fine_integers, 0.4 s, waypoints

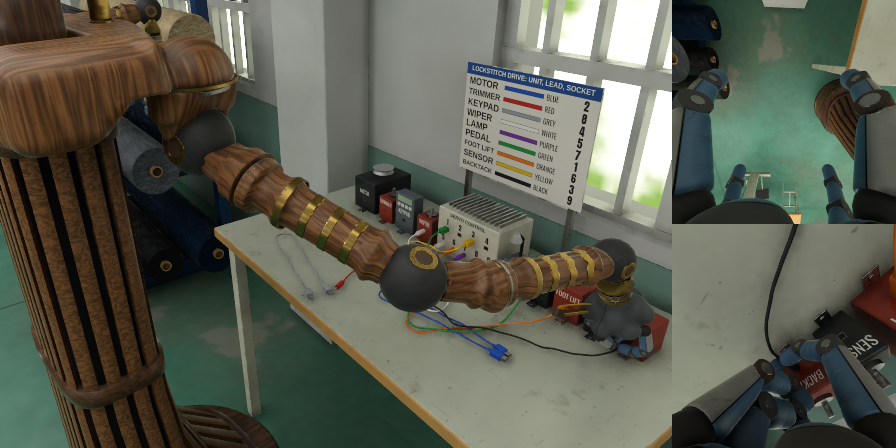R 732 -787 836, 41 -4 -91, 91 -8 41, 0, tips 0 33 124, 9 -3 163, -1 -29 69, -10 -3 164. L 400 648 1162, 0 0 -100, 67 -74 0, 195, tips 0 110 179, 110 0 179, 0 -110 179, -110 0 179. Base. Camera -354 -1148 1640, 57 69 -45, 76 -64 -2
73162,-78665,83619,20607,18911,3955,0,0,3295,12438,949,-345,16343,-74,-2881,6856,-976,-333,16378,39980,64817,116249,29282,11289,-3,19540,0,10973,17884,10977,3,17882,0,-10966,17888,-10981,4,17880,0,0,0

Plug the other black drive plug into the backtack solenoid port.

74059,-78677,83972,20567,18916,4026,0,0,3347,12296,-460,-36,15206,62,-2575,5908,424,-56,15246,39944,64857,116244,29270,11284,-9,19540,0,10974,17884,10977,3,17882,0,-10966,17888,-10981,4,17880,-33,7,-15
